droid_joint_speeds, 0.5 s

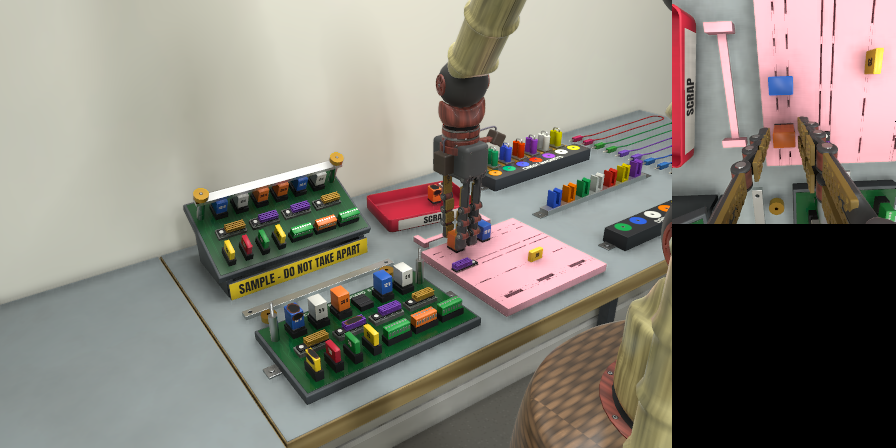R joints 18 19 36 88 0 37 -107, 567 -174 54, 0 0 -100, -100 3 0, 36. Torso joints 258. Base. Camera -160 514 589, 77 -45 -46, -53 -84 -6

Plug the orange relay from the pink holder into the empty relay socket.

[0.00, 0.00, 0.00, 0.00, 0.00, 0.00, 0.00, 0.88, 0.000, 0.000, 0.000, 0.000]
